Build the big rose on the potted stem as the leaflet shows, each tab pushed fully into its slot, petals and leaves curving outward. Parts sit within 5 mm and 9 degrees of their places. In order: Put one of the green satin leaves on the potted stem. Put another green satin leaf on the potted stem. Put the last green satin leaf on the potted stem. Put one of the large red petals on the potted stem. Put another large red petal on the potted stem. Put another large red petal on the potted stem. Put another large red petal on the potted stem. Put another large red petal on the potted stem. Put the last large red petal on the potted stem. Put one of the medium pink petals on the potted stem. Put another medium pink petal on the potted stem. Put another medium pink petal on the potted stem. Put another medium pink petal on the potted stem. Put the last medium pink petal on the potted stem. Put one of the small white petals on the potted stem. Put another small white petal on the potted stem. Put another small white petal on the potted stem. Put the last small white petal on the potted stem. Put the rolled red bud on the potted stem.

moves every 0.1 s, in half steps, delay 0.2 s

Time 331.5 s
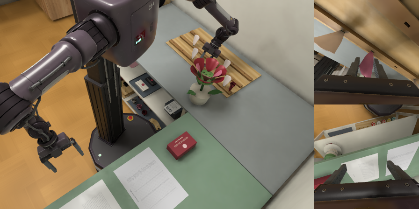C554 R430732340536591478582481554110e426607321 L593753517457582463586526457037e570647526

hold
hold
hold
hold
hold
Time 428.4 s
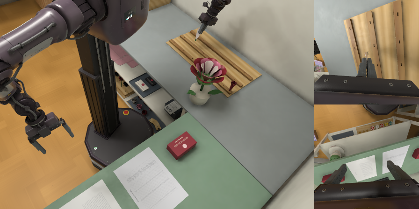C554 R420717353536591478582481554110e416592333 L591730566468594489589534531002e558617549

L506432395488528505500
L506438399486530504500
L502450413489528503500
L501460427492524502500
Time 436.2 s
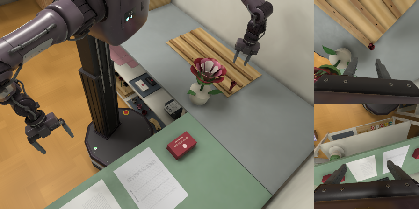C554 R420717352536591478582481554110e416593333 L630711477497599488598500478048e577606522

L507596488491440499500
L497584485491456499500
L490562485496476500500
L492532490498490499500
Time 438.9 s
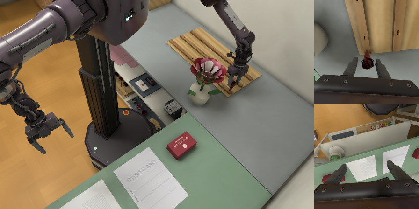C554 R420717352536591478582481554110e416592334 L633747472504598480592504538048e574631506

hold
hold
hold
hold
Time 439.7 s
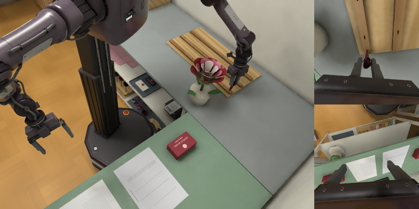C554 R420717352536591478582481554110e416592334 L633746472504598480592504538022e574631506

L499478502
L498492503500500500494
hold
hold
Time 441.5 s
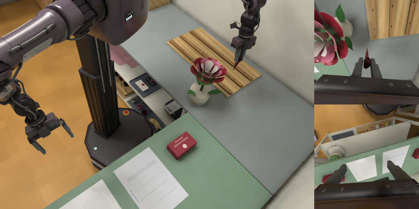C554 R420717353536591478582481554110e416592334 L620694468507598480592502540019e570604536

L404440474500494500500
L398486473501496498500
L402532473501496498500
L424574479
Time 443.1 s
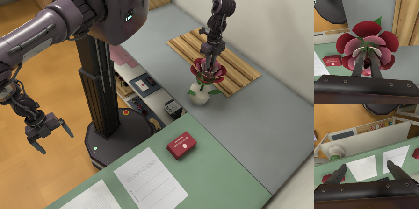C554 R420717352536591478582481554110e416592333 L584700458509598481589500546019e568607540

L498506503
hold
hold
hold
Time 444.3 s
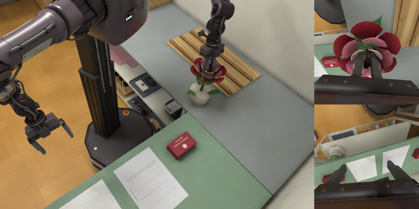C554 R420717352536591478582481554110e416592333 L584704458510598481589500546020e568608540

hold
hold
L499502502500500500490
L498500503500500500518
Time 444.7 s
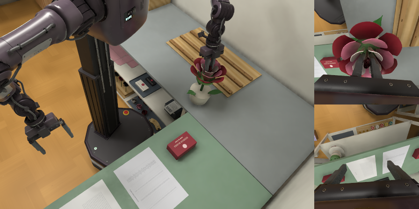C554 R420717352536591478582481554110e416592333 L584705458510598482589500546020e568608539

hold
hold
hold
hold
hold
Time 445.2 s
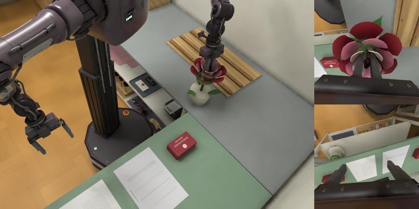C554 R420717352536591478582481554110e416592333 L584705458510598481589500546021e568608539

L499494502
L498476503
L493460508
L475456511500504500500
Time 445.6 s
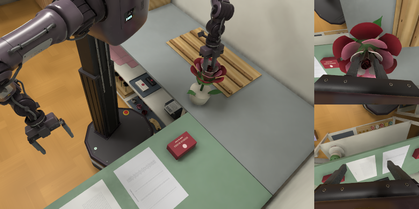C554 R420717352536591478582481554110e416592333 L584704459510598482589500546037e568608539

L452458507500512500532
L420464486500528500500
L398472461500542500500
L401480435500548500500e544500437
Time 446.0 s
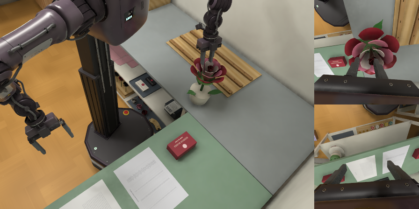C554 R420717353536591478582481554110e416592333 L576695459509598481592499539037e565605543

L420486419502548501500
L452490419502540501500
L480494435499528502500
L492496465
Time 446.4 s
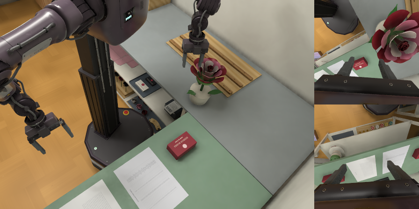C554 R420717352536591478582481554110e416592333 L557690444502598480600499505070e573606531

hold
L499498506500500500500
hold
hold
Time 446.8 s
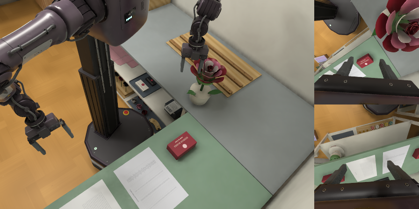C554 R420717352536591478582481554110e416592333 L555690438499598479600500496069e577606521

hold
hold
hold
hold
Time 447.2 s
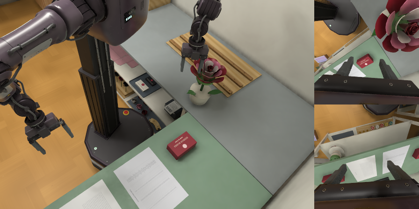C554 R420717352536591478582481554110e416592333 L555690437499598480600500496069e577606520

hold
hold
hold
hold
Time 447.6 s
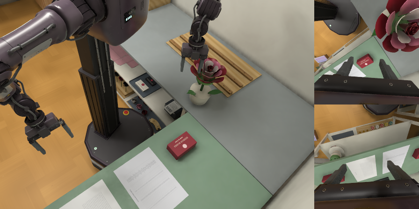C554 R420717352536591478582481554110e416592333 L555690438499598479600500496069e577606520

hold
hold
hold
hold
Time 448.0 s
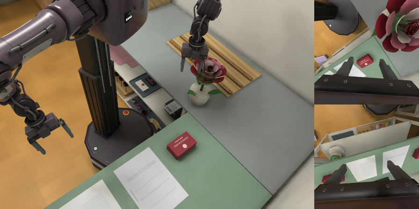C554 R420717352536591478582481554110e416592333 L555690437499598480600500496069e577606520

hold
hold
hold
hold
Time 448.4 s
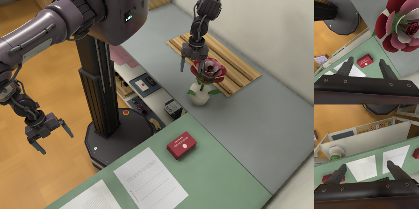C554 R420717352536591478582481554110e416592333 L555690438499598479600500496069e577606520

done
